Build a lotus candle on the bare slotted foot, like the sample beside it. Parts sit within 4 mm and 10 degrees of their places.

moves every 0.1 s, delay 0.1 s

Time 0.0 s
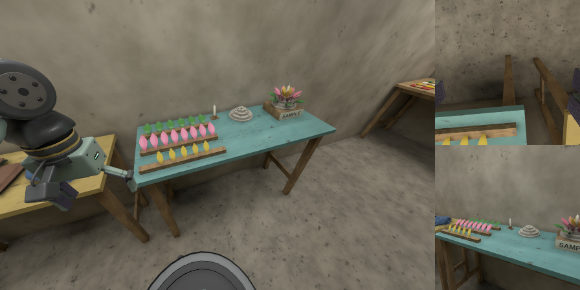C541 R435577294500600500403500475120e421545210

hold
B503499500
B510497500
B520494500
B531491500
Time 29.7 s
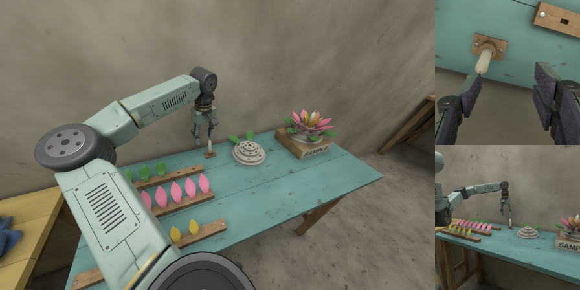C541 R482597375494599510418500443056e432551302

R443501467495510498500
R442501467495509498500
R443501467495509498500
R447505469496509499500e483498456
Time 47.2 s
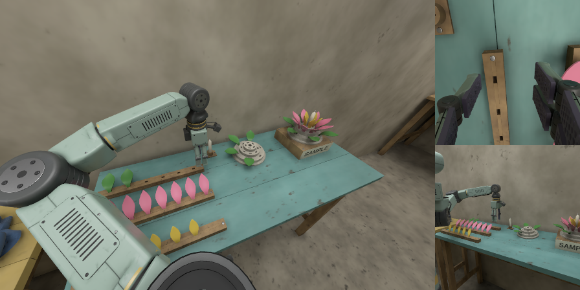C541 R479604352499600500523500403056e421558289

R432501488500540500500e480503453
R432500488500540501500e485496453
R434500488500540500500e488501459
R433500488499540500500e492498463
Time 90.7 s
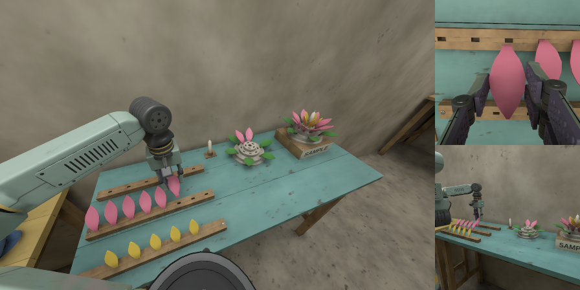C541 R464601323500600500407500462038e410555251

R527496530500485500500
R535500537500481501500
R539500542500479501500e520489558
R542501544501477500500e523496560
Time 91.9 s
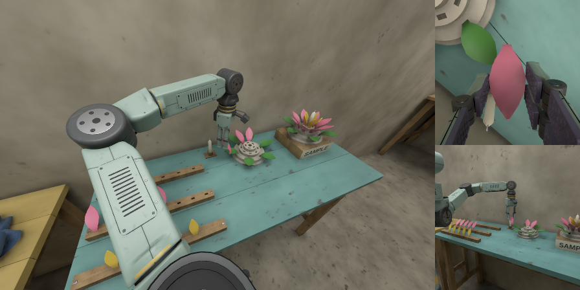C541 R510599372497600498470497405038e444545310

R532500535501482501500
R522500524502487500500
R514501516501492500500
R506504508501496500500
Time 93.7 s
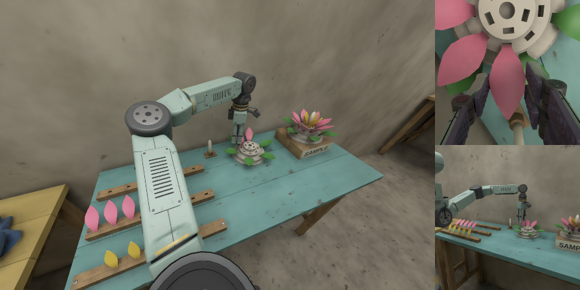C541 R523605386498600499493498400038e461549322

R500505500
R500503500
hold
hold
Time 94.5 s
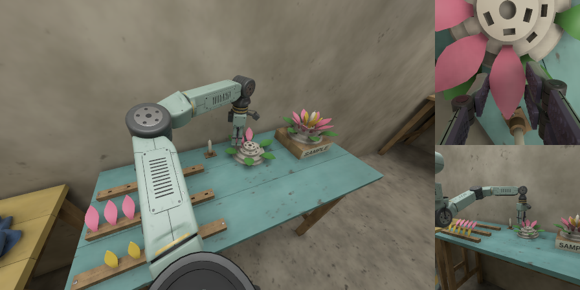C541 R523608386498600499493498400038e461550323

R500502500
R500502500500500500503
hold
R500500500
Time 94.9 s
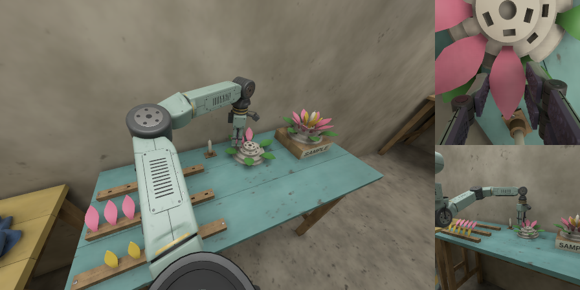C541 R523609386498600499493498400040e460551323

R500495500
R500490500
R500482500
R499477499
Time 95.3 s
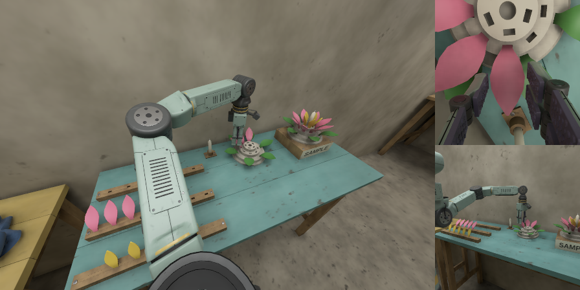C541 R523607386498600499493498400041e461550323

R495479495500502500500
R488486488500505500500
R476493478500511500500
R465498468500516500500
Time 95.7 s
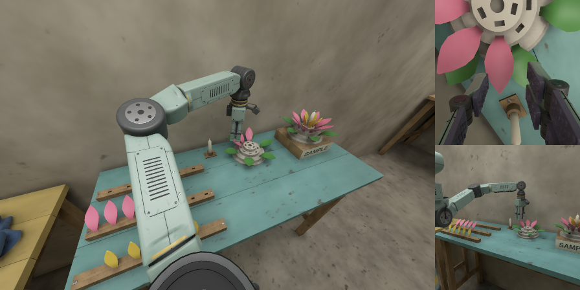C541 R520599383498600499488499401041e459546320

R456499460500519500500
R453500455499521500500
R451500453499522500500
R450500452499523499500
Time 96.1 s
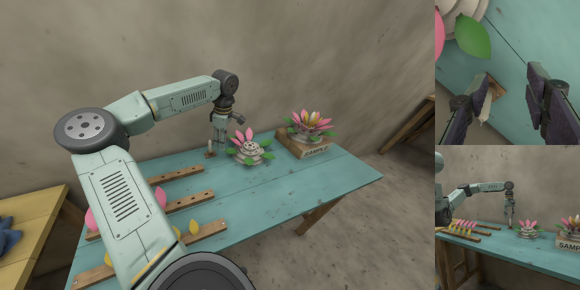C541 R502599366498600500461499408041e440545307

R449500452499522499500
R449501452499522500500
R449501452499523500500
R451500454499523500500
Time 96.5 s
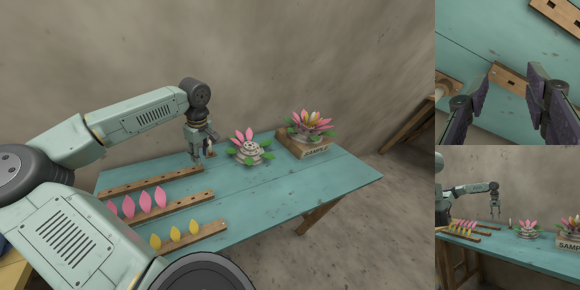C541 R482599347499600501435500424041e421550285

R449500453499523500500e475513435
R451500454498522500500e483503432
R453500455498521500500e488505433
R459501460499518500500e496500438
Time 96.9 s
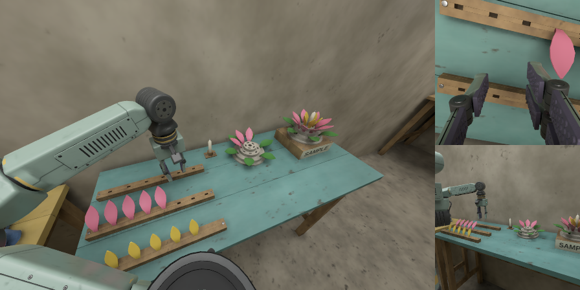C541 R462599328500600501414500448041e411555259

R470506471499513500500e499501453
R481512482499509500500
R491521492
R497528498
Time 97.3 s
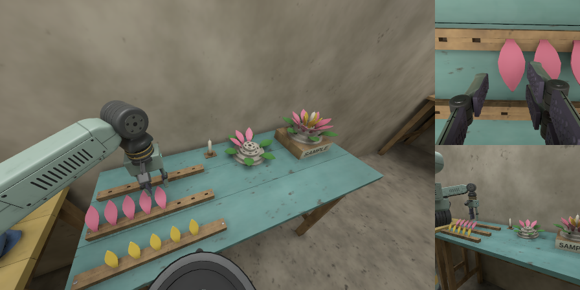C541 R451603317500600501407500464041e409557239

R500527500
R500523500
R499515500
R500509500
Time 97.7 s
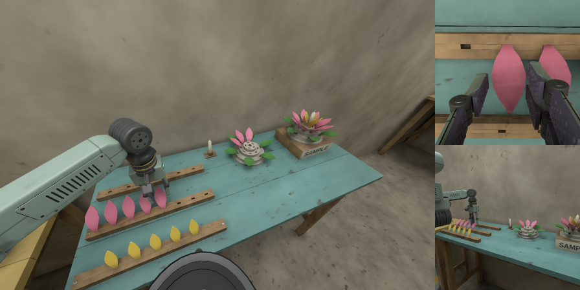C541 R450613317500600500407500464041e408563238

hold
R500502500
hold
R500500500
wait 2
R499500500
R498500500
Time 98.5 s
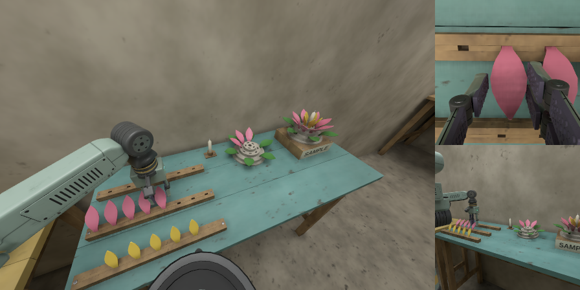C541 R451614317500600500407500464041e408564238

R498500499500500500495
hold
hold
hold
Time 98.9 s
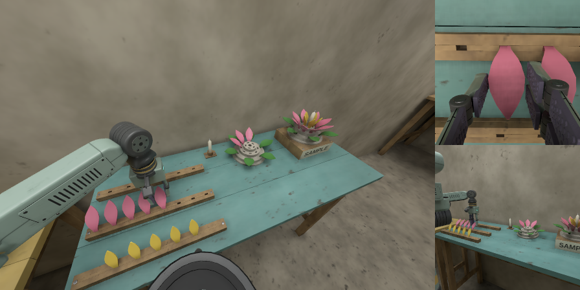C541 R450614317500600500407500464040e408564237

hold
hold
R500499500
R500494500
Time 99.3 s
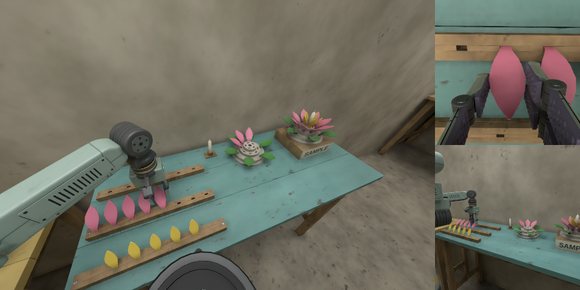C541 R450614317500600500407500464037e408564237

R500486500
R500474500
R501466501
R505470504500496500500
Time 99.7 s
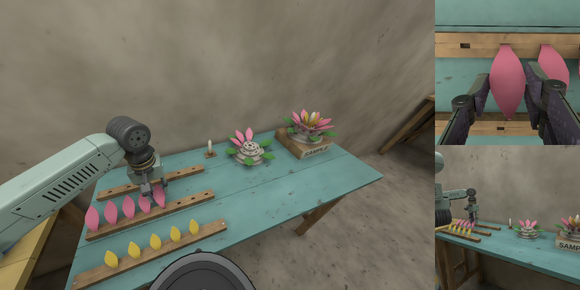C541 R450609317500600500407500464037e409562238

R513479509500491500500
R524490518499483501500e507473527
R536497527500475501500e510468539
R545500534500468501500e513472551
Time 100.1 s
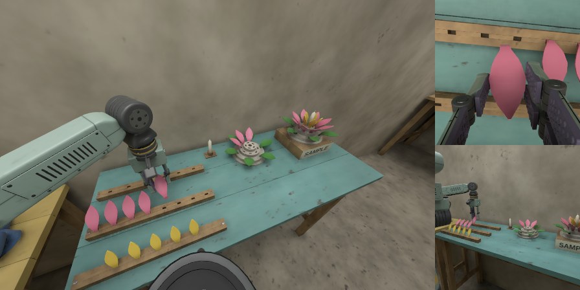C541 R455599321499600500412499453037e411553244

R551500537500464500500e514486563
R553501539500462501500e516498570
R553500539500461501500e520503570
R554500539500461501500e527499567
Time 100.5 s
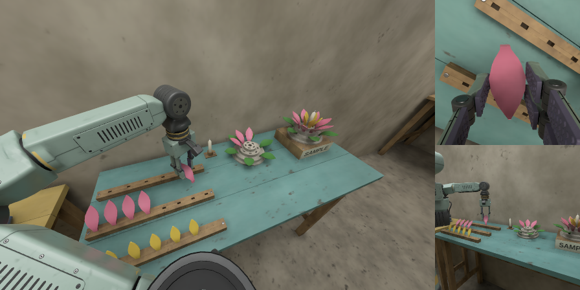C541 R475599335498600498444498417037e416545268

R554500539500461500500e532501563
R553501538500462501500e536501557
R554501539500461501500e541500553
R554500540500461501500e544504551
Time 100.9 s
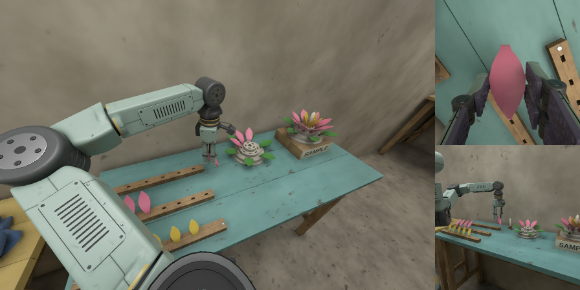C541 R496599351498600496495496400037e429546295

R553500539500462500500e545504545
R549501536500465500500e544502537
R542501531500469500500e541497527
R531501523501477500500
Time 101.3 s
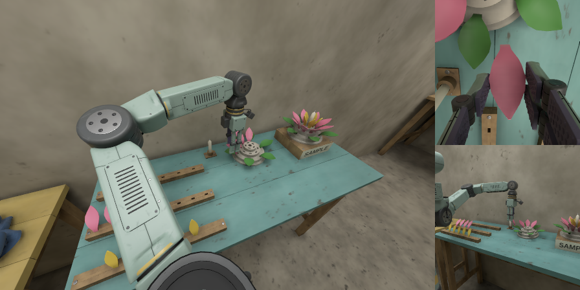C541 R518599366499600494546495411037e448546314

R519502515501486500500
R508506507501493499500
R502510503
R499511501
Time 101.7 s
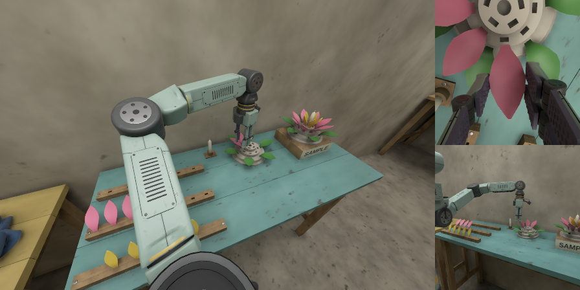C541 R527600373500600494566495425037e457546319

R499509500
R500506500
R500502500
hold
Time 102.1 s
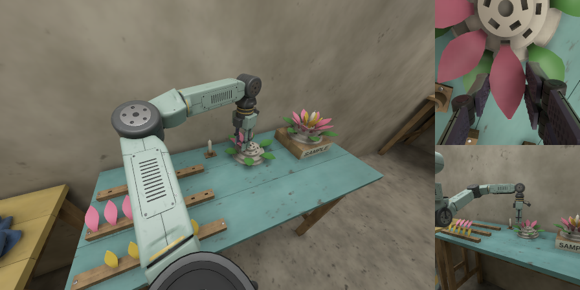C541 R527604373501600494566495425037e456547320

hold
hold
R501502501499500499500
R501503501499501498500
R501505501
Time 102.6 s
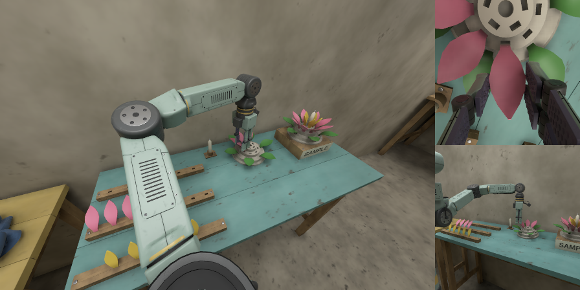C541 R527604374501600494566494425037e457548320

R500505500
R500506500
R500505500
hold
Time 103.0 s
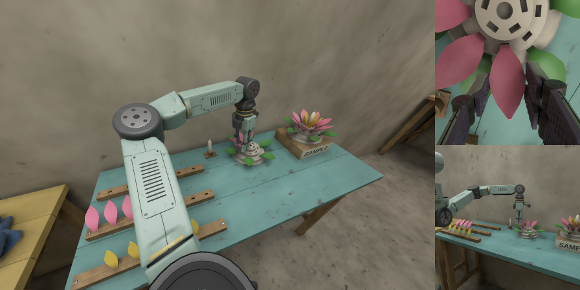C541 R527606374503600493565493424037e456549320

R500501500
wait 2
R500503500
R500505500
R500506500
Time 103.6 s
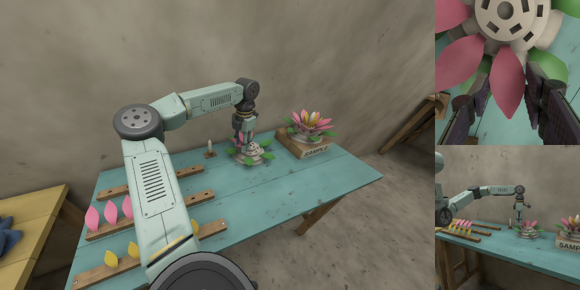C541 R527607374503600493565493424037e456550320

R500504500
hold
R500501500500500500503
hold
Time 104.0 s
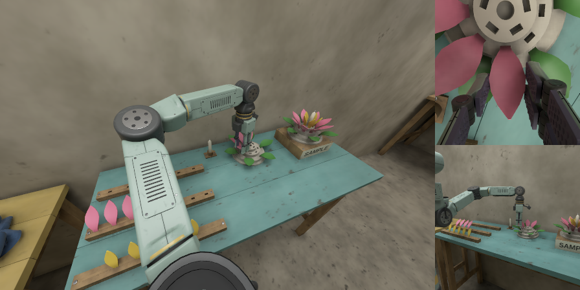C541 R527609374503600493565493424037e456550320

hold
R500496501
R500492500
R501484500
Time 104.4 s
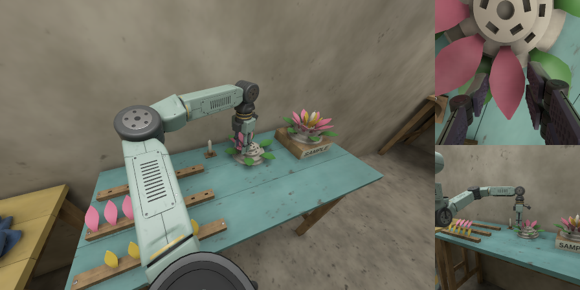C541 R527609374503600493565493424040e456550320

R499480499
R494482496500503500500
R487488492500508500500
R475494484500515500500
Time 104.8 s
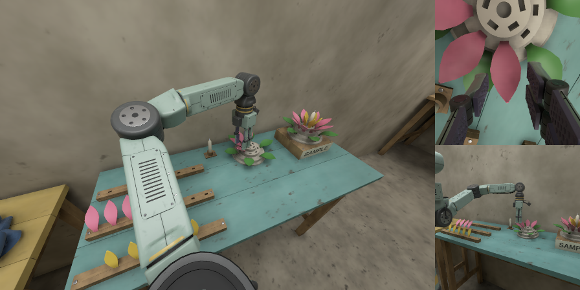C541 R526602373503600493564493423040e456547319

R463498475500522501500
R454500469501528500500
R449500465501531500500
R445500463501533500500
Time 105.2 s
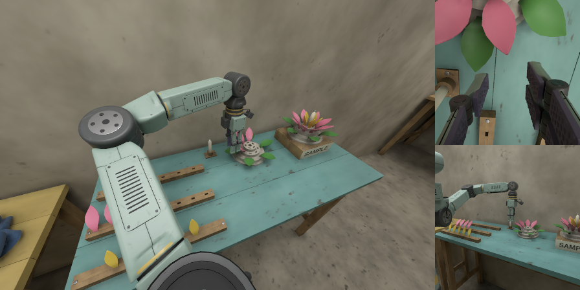C541 R513600364500600494540495408040e443547311

R446500463500533500500
R445501462500534500500
R446500463500533500500
R444500463500534500500e466507440
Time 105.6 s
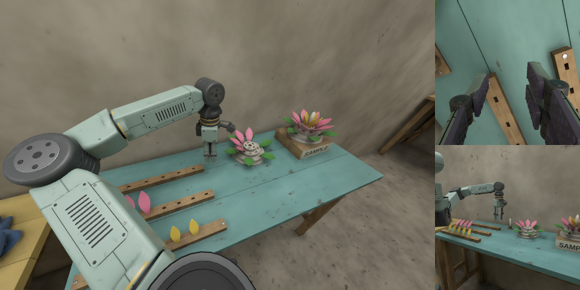C541 R491600349499600497494497400040e425553293

R444500463500534500500e471504436
R445500462500534500500e477501432
R446500463500534499500e483501430
R446500463500533499500e491497429
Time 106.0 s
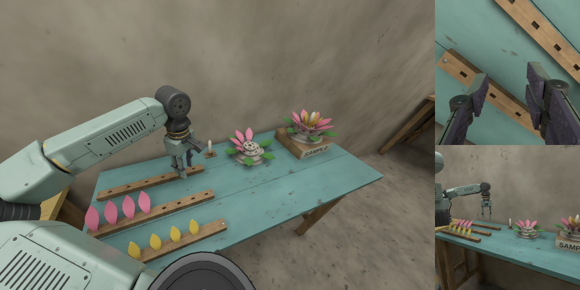C541 R469600334498600499448498414040e412556266

R447500463500532499500e497498431
R450501466499530499500e501499437
R458501471499527499500e504501451
R470505480499519500500
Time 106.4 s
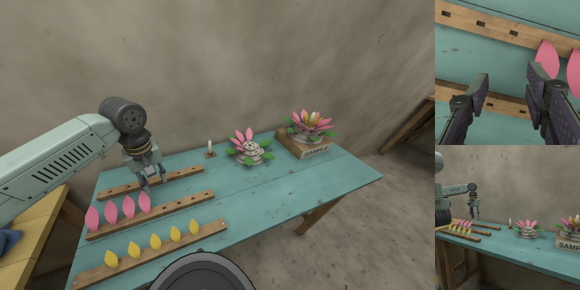C541 R447600319500600500416500446040e410556238

R480511487500512500500
R491520494500506501500
R497525498
R501525500
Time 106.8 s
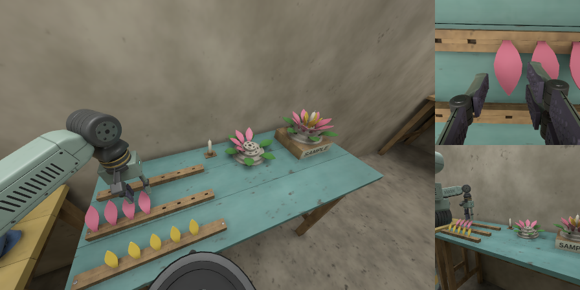C541 R438605312500600500407500464040e410561228

R501520501
R500514501
R500509500
hold
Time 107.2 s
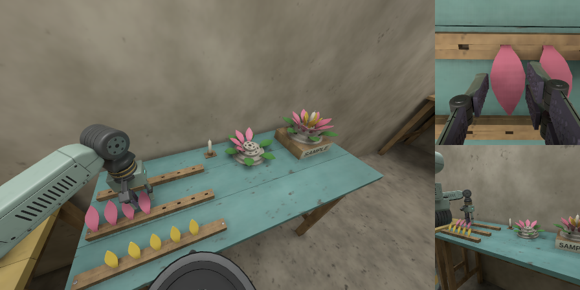C541 R438613312500600500407500464040e409565228

hold
hold
R500500500500500500496
hold
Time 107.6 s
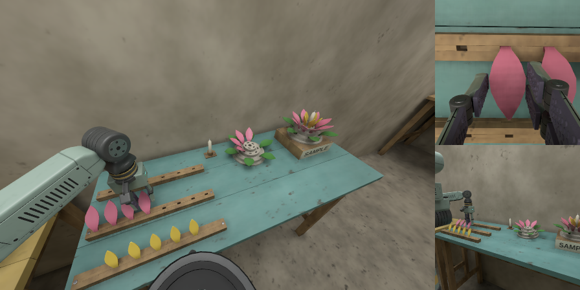C541 R438615312500600500407500464040e409565227

R500499500
R500493500
R500485500
R500472500
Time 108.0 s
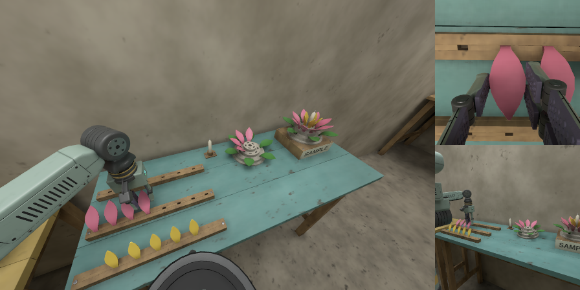C541 R438613312500600500407500464037e409565227

R501461501
R506455504500495500500e505473508
R514455508500489500500e507466513
R529466516500478500500e509461522
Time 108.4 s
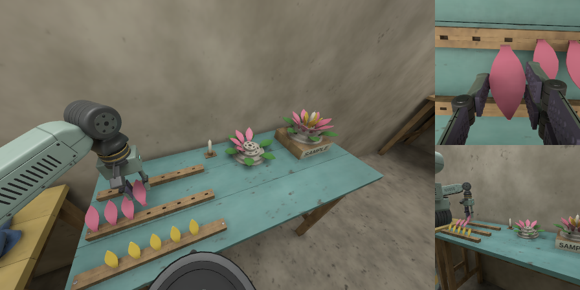C541 R440597313499600500408500460037e411557229

R542478523500468500500e511460533
R553491529499460500500e509470547
R558497532499455501500e506485560
R560500532500454501500e507495567
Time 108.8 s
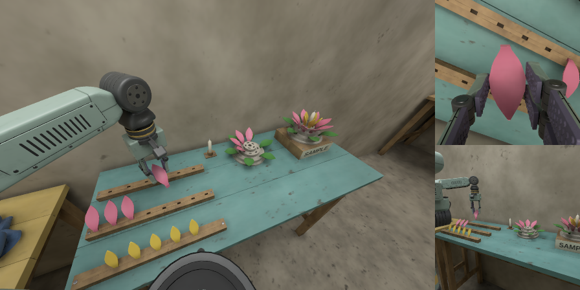C541 R457589323499600499436499423037e415542242

R561500533500453501500e511499571
R561500533500452500500e517500570
R562501534500452500500e524501570
R560501533500454500500e528504565
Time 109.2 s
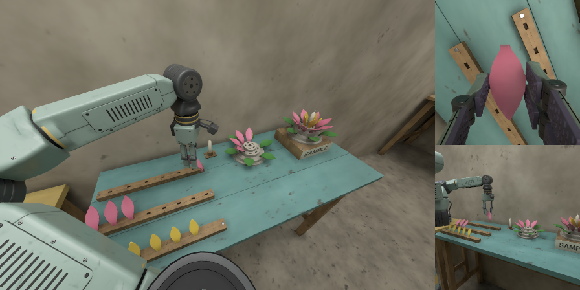C541 R482588337498600497498497400037e420540271

R560501532500454500500e533505562
R560501532500453500500e537507558
R561501533500453499500e541506553
R560501533500453499500e544503546
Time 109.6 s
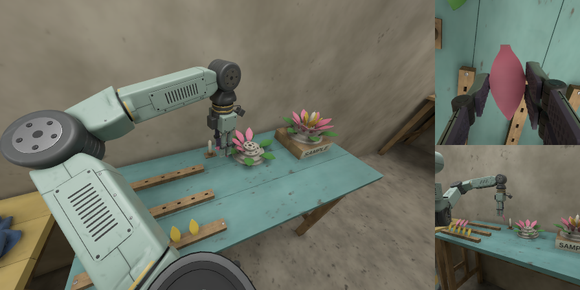C541 R507588350500600495560496420037e433541297

R559502533499454499500e547503542
R555506531500457499500e545504535
R550513528500461499500e540513532
R536522521501472499500e526517523
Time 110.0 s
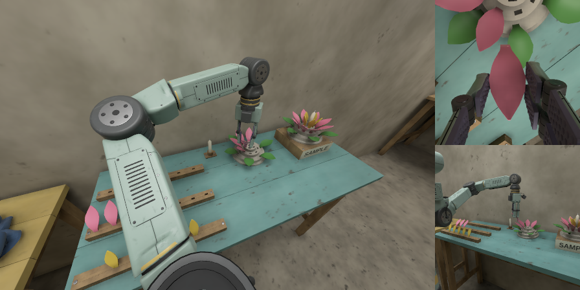C541 R531590363503600495595495471037e452543315

R522529513501482499500e514517515
R510529507501491499500
R502524502
R499516501
